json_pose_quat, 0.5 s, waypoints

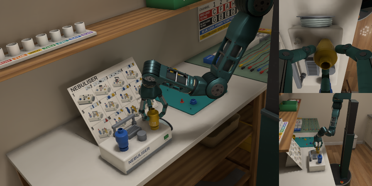R 292 346 151, 0 0 -100, -95 32 0, 49, tips 0 -33 152, 28 16 152, -29 17 153. Base. Camera -641 886 827, 78 -41 -47, -52 -84 -13
{"arm": {"position": [0.292, 0.346, 0.151], "rotation": [0.000, -0.584, 0.812, 0.001], "gripper": 0.049, "thumb": [0.000, -0.033, 0.152], "index": [0.028, 0.016, 0.152], "middle": [-0.029, 0.017, 0.153]}, "base": [0.000, 0.000, 0.000]}

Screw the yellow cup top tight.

{"arm": {"position": [0.291, 0.346, 0.151], "rotation": [-0.001, -0.636, 0.772, 0.000], "gripper": 0.056, "thumb": [0.000, -0.036, 0.152], "index": [0.031, 0.018, 0.152], "middle": [-0.032, 0.018, 0.153]}}
